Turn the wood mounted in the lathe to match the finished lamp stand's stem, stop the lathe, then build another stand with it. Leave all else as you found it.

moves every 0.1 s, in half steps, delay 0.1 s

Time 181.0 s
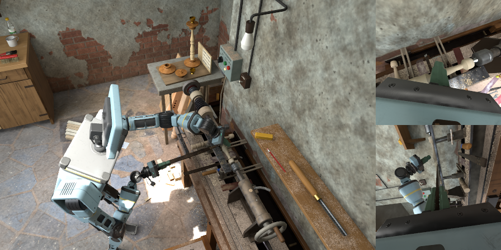C546 R472861517591492540508600503007e394903433 L562844534565576497478514403000e467829576

R506500501
R506502501500500498500
hold
hold
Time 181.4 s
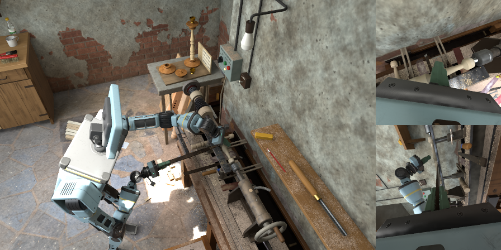C546 R472861517591491540508600503007e394903433 L562844534565576497478514403000e467829576

hold
hold
hold
hold
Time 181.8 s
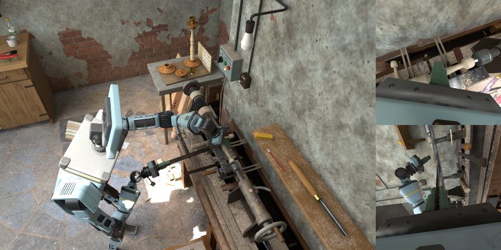C546 R473862517591491540508600503007e394903433 L562844534565576497478514403000e467829576

hold
hold
hold
hold
